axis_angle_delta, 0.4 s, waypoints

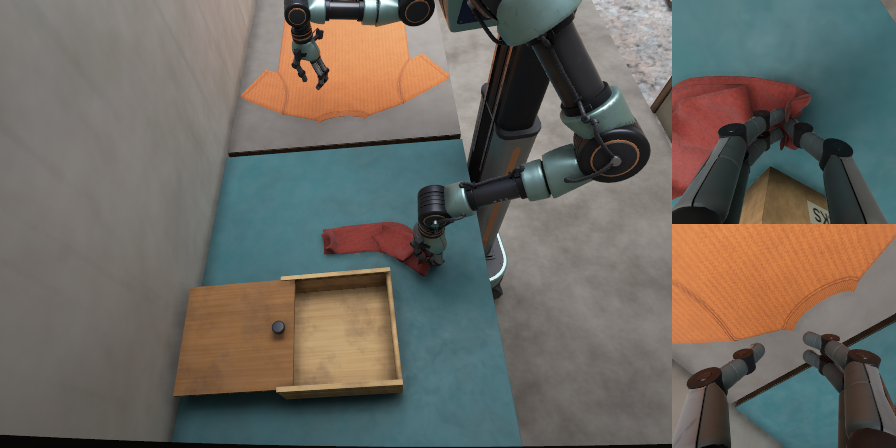R 424 -251 152, 0 0 -100, -80 60 0, 42, tips 0 -30 146, 12 29 147, -12 29 147. L 172 358 44, 1 -1 -100, -53 85 -1, 0, tips 0 8 147, 12 -6 148, -12 -6 148. Base. Camera 314 830 1013, 7 -53 -85, -99 7 -13

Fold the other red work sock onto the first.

right gripper: 4.2; thumb: 0.0 0.0 0.0; index: 0.0 0.0 0.0; middle: 0.0 -0.1 0.0
left position: 2.7 -3.7 3.3; rotation: 0.59 0.46 0.66 12.6; gripper: 0.0; thumb: 0.0 -1.0 -0.4; index: 0.0 0.8 -0.3; middle: 0.0 0.8 -0.4
base: 0.0 0.0 0.0
